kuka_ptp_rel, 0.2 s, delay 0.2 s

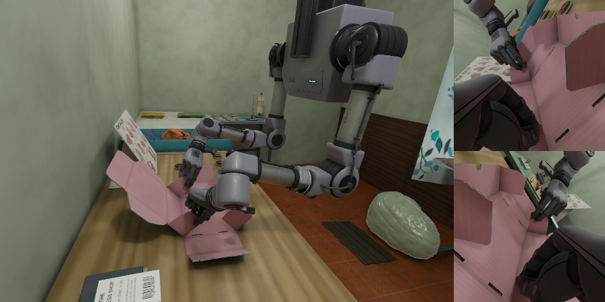R joints -2 -2 108 45 -80 -90, 444 -119 842, 40 16 -90, 7 98 20, 0, tips 14 41 123, 21 52 125, 5 53 125, -12 42 56, -28 39 52. L joints 1 0 104 49 -83 -93, 454 124 840, 38 -20 -91, 1 98 -21, 0, tips 13 -40 123, 21 -52 124, 5 -53 125, -12 -41 57, -27 -38 53. Torso joints 678. Base. Camera 564 726 1256, -29 -91 -31, -96 28 6

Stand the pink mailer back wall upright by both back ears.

R: PTP_REL {A1 -2.00, A2 -0.12, A3 -0.48, A4 0.32, A5 1.80, A6 -2.17}
L: PTP_REL {A1 -1.84, A2 0.19, A3 -0.55, A4 0.58, A5 1.61, A6 -1.84}
L: GRIP(0.1)
